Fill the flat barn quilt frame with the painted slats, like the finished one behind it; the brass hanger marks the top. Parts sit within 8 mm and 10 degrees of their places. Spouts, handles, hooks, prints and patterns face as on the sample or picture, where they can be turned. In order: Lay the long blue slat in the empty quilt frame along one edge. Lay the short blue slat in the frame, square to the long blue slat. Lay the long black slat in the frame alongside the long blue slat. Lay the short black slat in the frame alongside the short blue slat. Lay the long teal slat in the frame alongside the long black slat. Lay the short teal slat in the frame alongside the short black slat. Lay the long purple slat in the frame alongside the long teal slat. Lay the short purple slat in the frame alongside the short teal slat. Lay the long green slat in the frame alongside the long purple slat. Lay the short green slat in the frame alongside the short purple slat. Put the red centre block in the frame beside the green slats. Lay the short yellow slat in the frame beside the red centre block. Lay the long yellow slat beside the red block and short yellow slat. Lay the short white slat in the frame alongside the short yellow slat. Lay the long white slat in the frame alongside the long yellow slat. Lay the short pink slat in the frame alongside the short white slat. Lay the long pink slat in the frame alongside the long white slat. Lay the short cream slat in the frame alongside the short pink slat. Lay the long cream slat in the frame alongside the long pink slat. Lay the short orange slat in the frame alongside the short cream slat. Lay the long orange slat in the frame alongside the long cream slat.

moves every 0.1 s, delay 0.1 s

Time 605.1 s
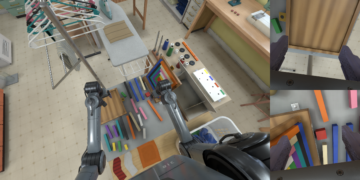C569 R540696312500600500409500460094e568649226 L440684304500600500409500460094e449643214

hold
B501502504
B503506514
B507511527
B510517540
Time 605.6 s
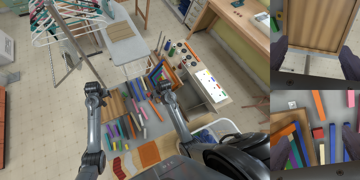C569 R542697312500600500409500459094e571650226 L442686303500600500409500459094e452645215

B512523551
B514527560
B515530567
B516532572
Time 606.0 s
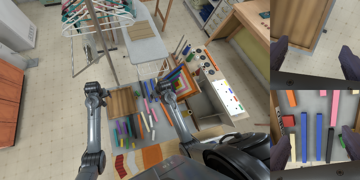C569 R540698316500600500410500457094e573652230 L440687306500600500410500457094e454646218

B517532573
B516532573
B515531570
B514528564
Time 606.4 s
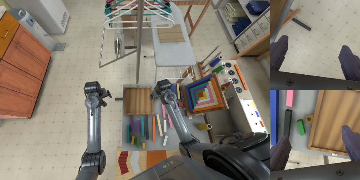C569 R538699311500600500410500456094e572652225 L438687300500600500410500456094e453646212

B513524556
B511520546
B508515535
B505509522
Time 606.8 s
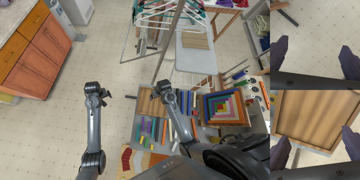C569 R542699312500600500409500459094e572652226 L442688304500600500409500459094e453646215

B502504509
hold
hold
hold
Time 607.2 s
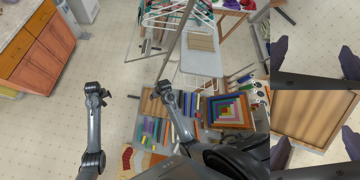C569 R544697310500600500409500459094e573650224 L444686301500600500409500459094e454645212

hold
hold
R499500502501499500500
R497499507503496499500
R493497514505493499500
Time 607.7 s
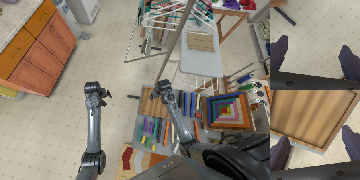C569 R542700314500600501410501457094e572653228 L442689304500600500409500458094e453647215

R489495520508489499500
R485493526511485498500
R481493529513481497500
R477492532515477496500
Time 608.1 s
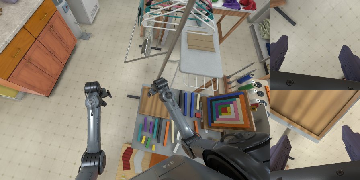C569 R536698324501599515420510441094e576653234 L442689304500600500409500458094e453647215

R473491533516474496500
R471491532517471495500
R470493529517468494500e524491533
R471497525517466492500e524488533
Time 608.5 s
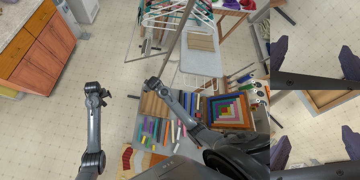C569 R524694338497592539451533419094e585651247 L442689304500600500409500458094e453647215

R473501519516464491500e527484534
R480507513514463490500e530480535
R490515507512462488500e532476534
R502523502510462487500e533471533
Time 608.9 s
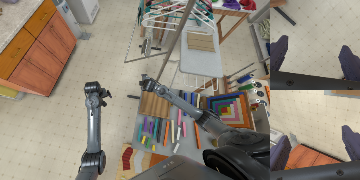C569 R514696345484583554505555417094e596644263 L442689304500600500409500458094e453647215

R516528498507463486500e534467531
R532532494504465485500e533464527
R548536491501467484500e533461524
R564536490498470484500e532459520
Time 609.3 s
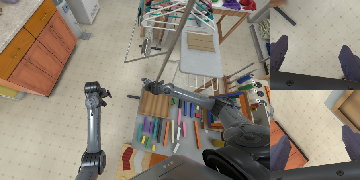C569 R523709344473582550558555440094e610630277 L442689304500600500409500458094e453647215

R578532488495474484500e531458515
R588525486492478484500e529458510
R595519483491482485500e527459506
R598513480490486487500e525460502
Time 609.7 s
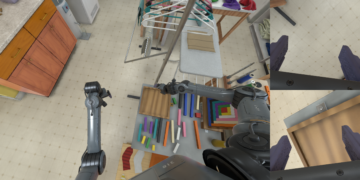C569 R559722339479592534587533465094e623612284 L442689304500600500409500458094e453647215

R597506477489489488500e523463498
R593499476489492490500e520465496
R586494474489494492500e518469493
R577490474490497493500e515472492
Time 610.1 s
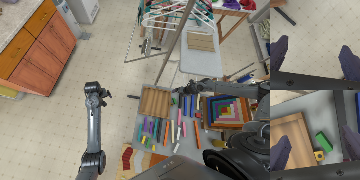C569 R601723329491598516596513475094e634595284 L442688304500600500409500458094e453647215

R565489473491498494500
R554489476492499496500
R543490479493500497500
R531492485496501498500
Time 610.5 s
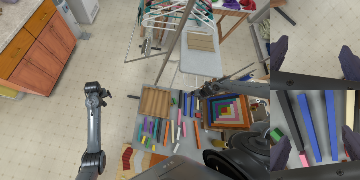C569 R629718318498600503597503477094e640585280 L442689304500600500409500458094e453647215

R518495490497501498500
R508498496
hold
hold
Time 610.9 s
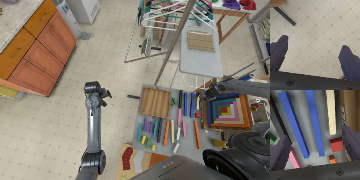C569 R636716315500600500597500476094e642581278 L442689304500600500409500458094e453647215

R499501499500500500460
R498507495500500500460
R497515489500499500460
R494523482
R494526476
